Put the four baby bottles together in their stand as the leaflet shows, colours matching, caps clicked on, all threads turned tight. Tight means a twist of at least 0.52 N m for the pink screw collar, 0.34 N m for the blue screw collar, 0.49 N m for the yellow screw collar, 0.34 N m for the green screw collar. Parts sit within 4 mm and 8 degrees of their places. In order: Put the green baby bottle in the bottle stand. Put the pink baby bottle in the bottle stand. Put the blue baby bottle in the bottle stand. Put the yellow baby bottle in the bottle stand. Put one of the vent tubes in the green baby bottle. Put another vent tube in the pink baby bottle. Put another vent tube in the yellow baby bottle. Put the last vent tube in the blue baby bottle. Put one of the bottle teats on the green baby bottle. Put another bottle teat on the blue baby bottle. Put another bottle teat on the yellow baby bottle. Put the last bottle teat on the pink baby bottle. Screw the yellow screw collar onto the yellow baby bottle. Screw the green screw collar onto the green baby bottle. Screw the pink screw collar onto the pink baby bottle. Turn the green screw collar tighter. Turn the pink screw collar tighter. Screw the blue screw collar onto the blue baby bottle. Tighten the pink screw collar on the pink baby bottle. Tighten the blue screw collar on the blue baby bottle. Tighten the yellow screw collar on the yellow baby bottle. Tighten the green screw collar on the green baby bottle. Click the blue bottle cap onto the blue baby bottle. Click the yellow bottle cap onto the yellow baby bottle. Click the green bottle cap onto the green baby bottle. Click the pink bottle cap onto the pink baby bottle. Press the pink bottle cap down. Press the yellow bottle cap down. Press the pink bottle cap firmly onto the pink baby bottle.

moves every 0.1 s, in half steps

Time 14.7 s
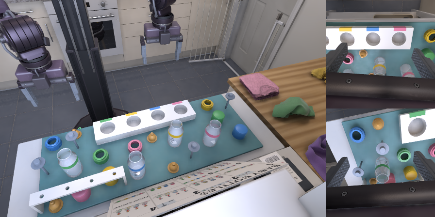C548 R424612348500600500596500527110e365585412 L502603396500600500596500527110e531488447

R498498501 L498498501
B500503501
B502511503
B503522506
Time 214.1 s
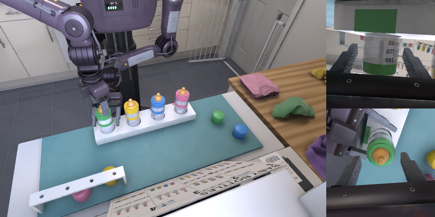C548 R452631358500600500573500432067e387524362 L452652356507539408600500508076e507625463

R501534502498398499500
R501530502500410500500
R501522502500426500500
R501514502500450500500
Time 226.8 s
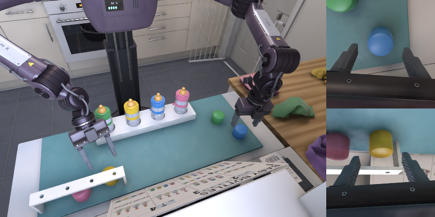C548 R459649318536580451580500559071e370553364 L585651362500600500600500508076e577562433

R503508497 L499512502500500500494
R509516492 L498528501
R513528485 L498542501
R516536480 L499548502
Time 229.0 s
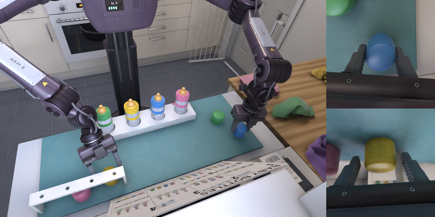C548 R465661310536580451580500559071e380559360 L583659363500600500600500508047e576566433

L451452511500504500500e510472503
L428448512500506500500e510458503
L414446517500506500500e507450498
L410448517502508501500e500446494
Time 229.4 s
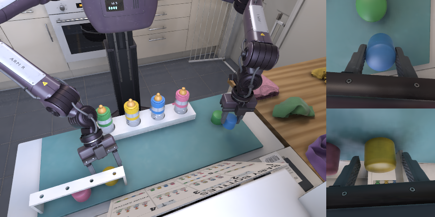C548 R465661310536580451580500559071e379559360 L569648365501600499600500504047e579558435

Re507502498 L411448518502508501500e496444486
L410448517500508500500e490440483
L410448517500508500500e485440479
L410448517501508502500e478436475
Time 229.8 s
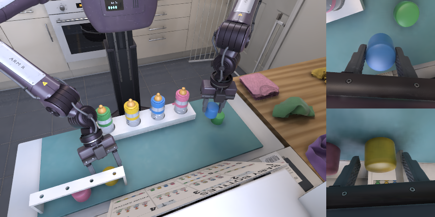C548 R465661310536580451580500559071e380559360 L550636368501600499600499497047e577544433

L410450517501506502500e469432470
L410450517500506500500e469440472
L409452519500508500500e467460470
L407456519501508502500e465464469
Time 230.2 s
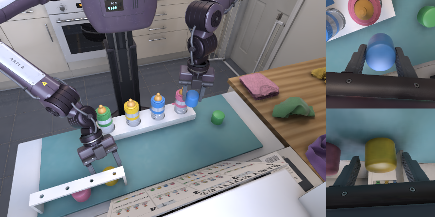C548 R465661310536580451580500559071e380559360 L529626372501600499600499492047e571532428

L407462519502508501500e456460464
L405464518500508500500e454468464
L411470518500506500500e460482465
L425480516499504502500e465492469
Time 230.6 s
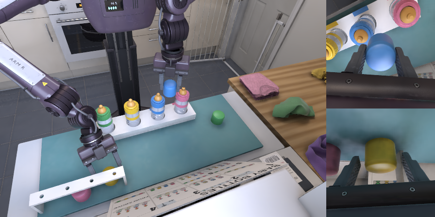C548 R465661310536580451580500559071e380559360 L509618375501600500599499487047e562524421

L447494512499504502500
L471504506
L488508505
L495510503
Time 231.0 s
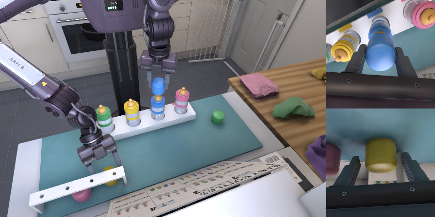C548 R465661310536580451580500559071e380559360 L501618377500600500599500485047e558525417

L497508503
hold
hold
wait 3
L503500503
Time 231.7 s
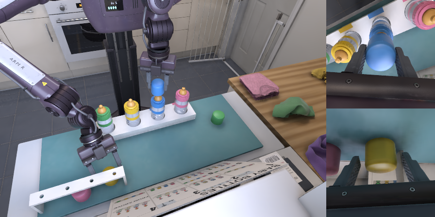C548 R465661310536580451580500559071e380559360 L500620377500600500599500485047e558525416

hold
hold
hold
L501504502
L501514502
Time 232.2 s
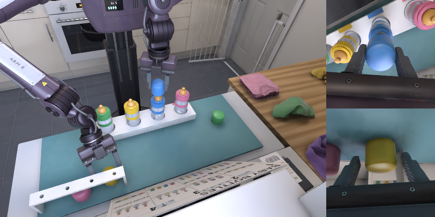C548 R465661310536580451580500559071e380559360 L501620377500600500599500485047e558526416

L501526502
L501532502
L501534504
L501530504
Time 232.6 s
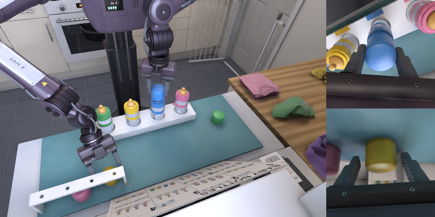C548 R465661310536580451580500559071e380559360 L501627377500600500599500485049e558530415

L501520502
L499512502
L501512502
L501512502
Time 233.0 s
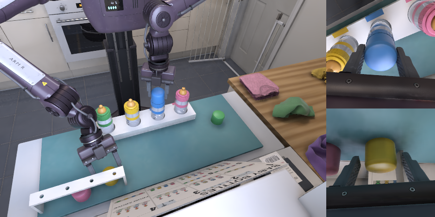C548 R465661310536580451580500559071e380559360 L501630377500600500599500485051e558532414

L501518502
L501520502
hold
L501518502
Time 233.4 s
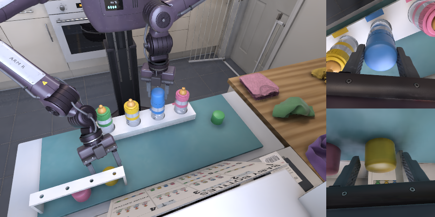C548 R465661311536580451580500559071e380559360 L501630377500600500599500485051e558532413

L501510502e498498499
L501500504
L501492504
L501488504
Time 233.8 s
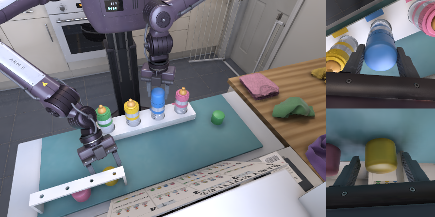C548 R465661310536580452580500559071e380559360 L501630377500600500599500485051e558531414

L501488504
hold
hold
hold
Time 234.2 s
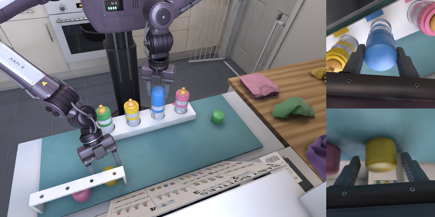C548 R465661310536580451580500559071e380559360 L501629377500600500599500485051e558530414

L501502504
L502504507
L502504507
L501504504
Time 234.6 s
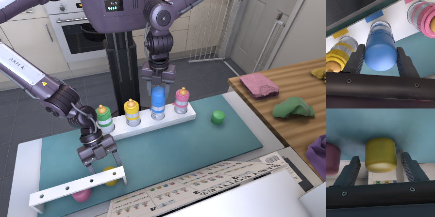C548 R465661310536580451580500559071e380559360 L501630377500600500599500485051e558531414

L501504502
L501504502
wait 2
R501498502500500500460 L501502502500500500519
R501498502500500500460
R499498502500500500460
hold
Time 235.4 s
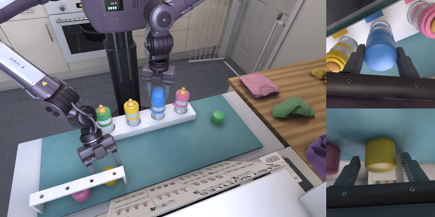C548 R465661311536580452580500559071e380559360 L501630377500600500599500485051e558531414

hold
R501498502498500499460
R501498502498500499490
R501498502500500500490
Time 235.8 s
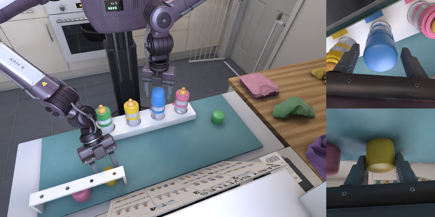C548 R465661310536579451580500559047e379559360 L501631377500600500599500485070e558531414

R495496509500500500490 L501490502
R488492521500500500490 L501476502
R478486531500500500490 L501458502
R474478538e471486512 L505442504
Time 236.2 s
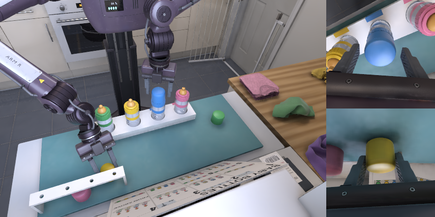C548 R462659314536580451580500559048e376558361 L501626377500600500599500485070e559529415

R482468541500496500500e471480512 L515444504
R495456538499490502500e474476511 L530458505
R510444545499478502500 L551476504
R523436557500464500500 L576490505e531482544
